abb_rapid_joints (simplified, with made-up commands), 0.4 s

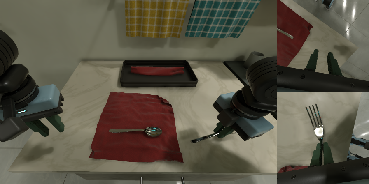R joints 141 61 -104 131 97 -86 -36, 401 -256 854, 0 0 -100, -97 -25 0, 6. L joints 150 56 -100 133 -71 90 -85, 377 222 921, 0 0 -100, -34 94 0, 26. Torso joints 302. Base. Head 0 45. Camera 228 0 1205, 71 0 -71, 0 -100 0
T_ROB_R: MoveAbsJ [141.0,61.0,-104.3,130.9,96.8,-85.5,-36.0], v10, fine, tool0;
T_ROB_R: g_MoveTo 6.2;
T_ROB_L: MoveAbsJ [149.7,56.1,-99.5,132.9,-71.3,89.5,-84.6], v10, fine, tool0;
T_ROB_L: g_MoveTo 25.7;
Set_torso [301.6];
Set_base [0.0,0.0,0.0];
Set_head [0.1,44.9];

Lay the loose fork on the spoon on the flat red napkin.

T_ROB_R: MoveAbsJ [142.1,48.8,-103.7,127.9,99.7,-83.2,-23.2], v200, fine, tool0;
T_ROB_R: g_MoveTo 0.3;
Set_base [0.0,-0.1,0.0];
